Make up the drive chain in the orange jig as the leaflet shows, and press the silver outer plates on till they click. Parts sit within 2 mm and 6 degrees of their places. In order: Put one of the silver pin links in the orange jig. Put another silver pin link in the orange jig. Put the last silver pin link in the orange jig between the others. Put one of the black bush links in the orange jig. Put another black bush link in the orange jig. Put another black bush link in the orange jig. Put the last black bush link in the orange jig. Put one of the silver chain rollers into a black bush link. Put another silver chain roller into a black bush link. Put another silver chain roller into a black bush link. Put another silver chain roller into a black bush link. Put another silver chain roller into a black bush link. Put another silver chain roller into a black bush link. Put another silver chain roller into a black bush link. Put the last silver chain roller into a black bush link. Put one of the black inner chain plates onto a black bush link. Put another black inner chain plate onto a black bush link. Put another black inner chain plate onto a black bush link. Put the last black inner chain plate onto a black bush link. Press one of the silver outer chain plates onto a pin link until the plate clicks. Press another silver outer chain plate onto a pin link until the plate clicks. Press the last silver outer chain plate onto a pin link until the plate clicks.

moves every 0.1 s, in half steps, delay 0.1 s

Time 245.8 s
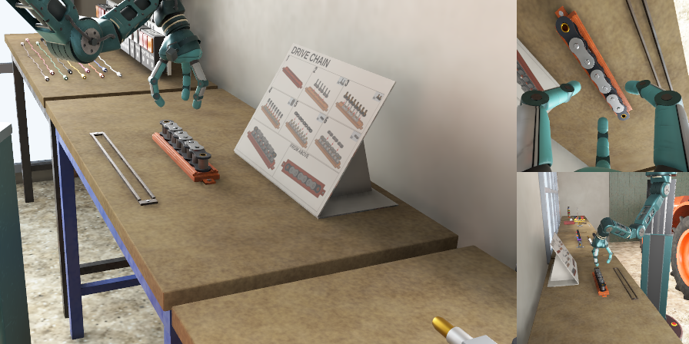C521 R459602634500600499420501560077t500453653i541523652m460523652e410562592

R494502518500494500500
R485504536500486500500
R477516552500480500500
R473530563500476500500
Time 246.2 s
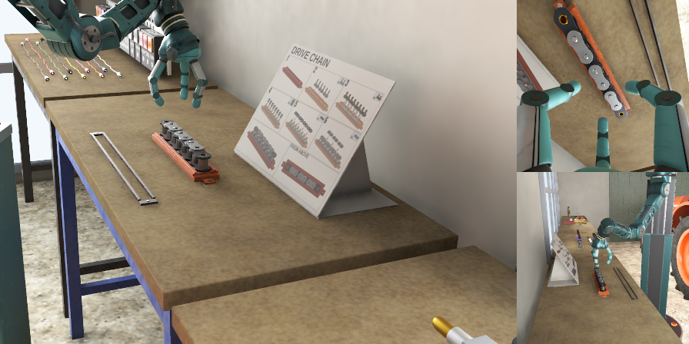C521 R457602638500600499417500556077t500453653i541523652m460523652e410560594

R468540575502472500500
R466548579502470500500
R471546569502472500500
R477542556502478500500
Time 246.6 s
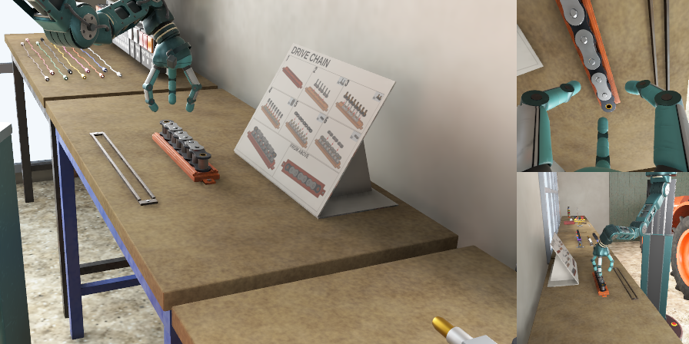C521 R451611654500600499407500538077t500453653i541523652m460523652e407555601

R485536536502488500500
R492530518502494500500
R498528506
R500526500
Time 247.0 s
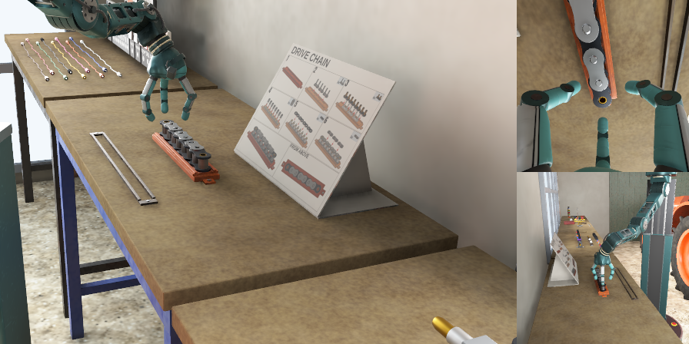C521 R447619662500600499404500527077t500453653i541523652m460523652e406548607

R502520498
R502516498
R500510498
hold
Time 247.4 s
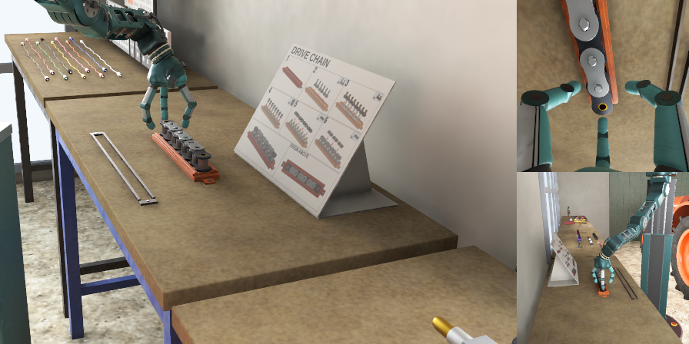C521 R447624662499600500404500527077t500453653i541523652m460523652e406546609

hold
hold
R500500496
R502500494
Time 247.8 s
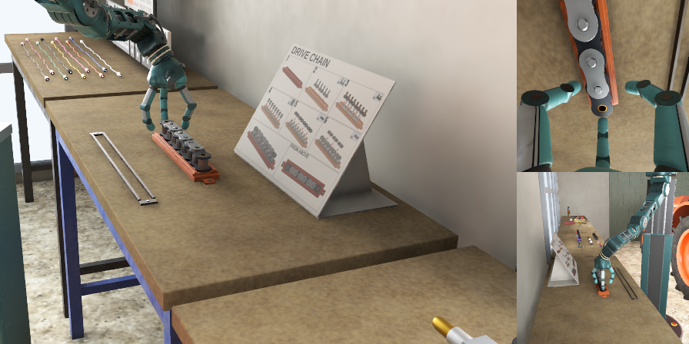C521 R447624662500600500404500527077t500453653i541523652m460523652e406546609

R502500492
hold
R500500498
hold
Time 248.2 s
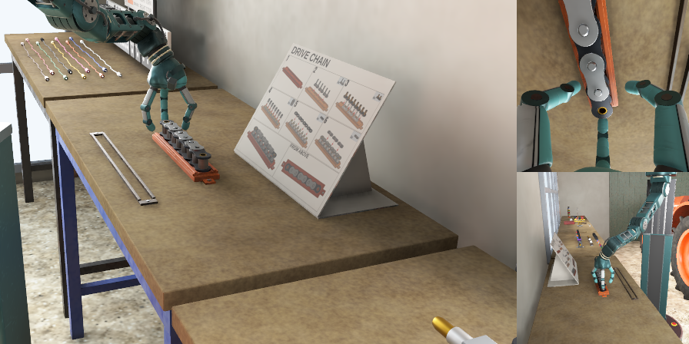C521 R447624661500600500404500527077t500453653i541523652m460523652e406549607

R500500498500498498500
hold
R498500500500500500500
hold
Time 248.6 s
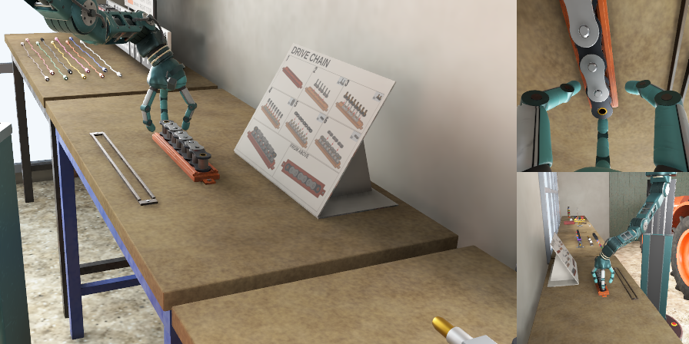C521 R447624660500600500403500526077t500453653i541523652m460523652e405550606

hold
R500500500
R500500498
hold
hold
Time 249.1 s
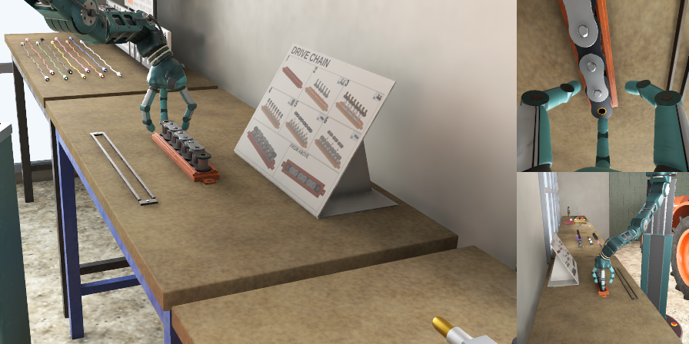C521 R447624660500600500404500526077t500453653i541523652m460523652e405550606

hold
R500500504
R498496510
R498484510
R498470504
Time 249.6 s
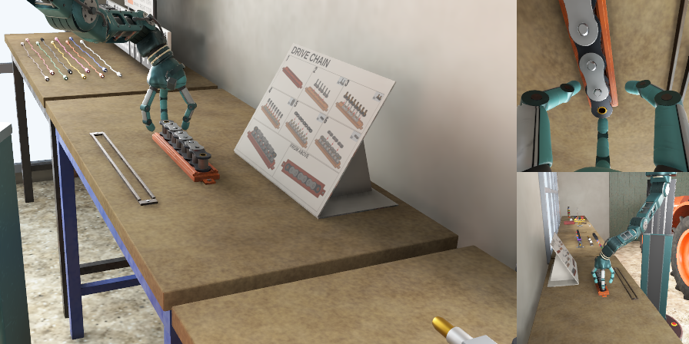C521 R447624661500600500404500526077t500453653i541523652m460523652e406548607

R500452496
R502440486
R505432476
R503434468
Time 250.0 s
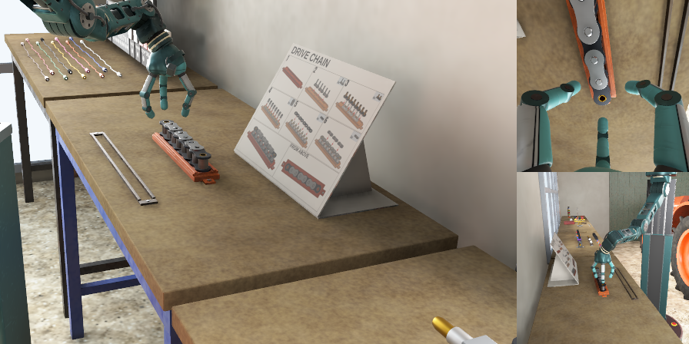C521 R447614661500600500404500526077t500453653i541523652m460523652e405552604

R503448468
R503464474
R500480486
hold
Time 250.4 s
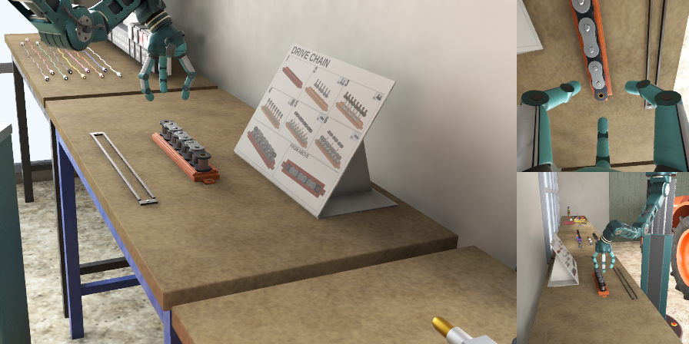C521 R448603655500600500404500526077t500453653i541523652m460523652e404557600

hold
hold
hold
hold
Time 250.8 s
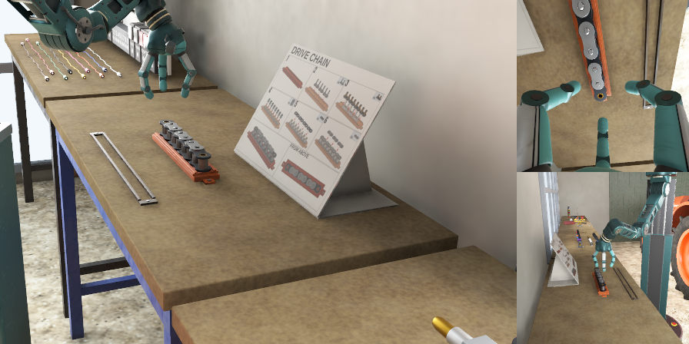C521 R448602654500600500404500526077t500453653i541523652m460523652e404558599

hold
hold
hold
hold
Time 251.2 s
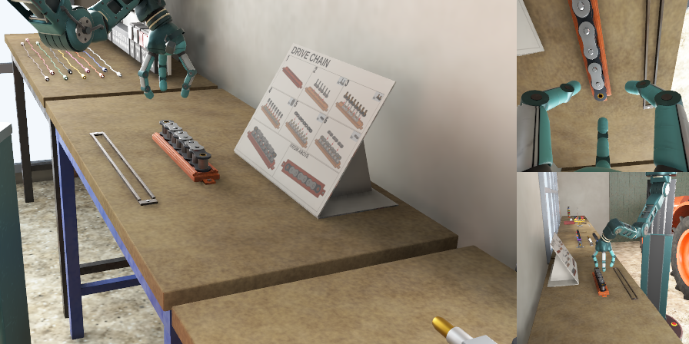C521 R448602654500600500404500526077t500453653i541523652m460523652e404558599

hold
hold
hold
hold
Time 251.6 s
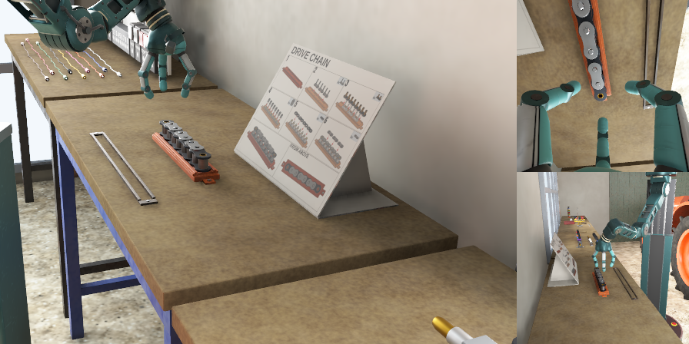C521 R448602654500600500404500526077t500453653i541523652m460523652e404558599

done
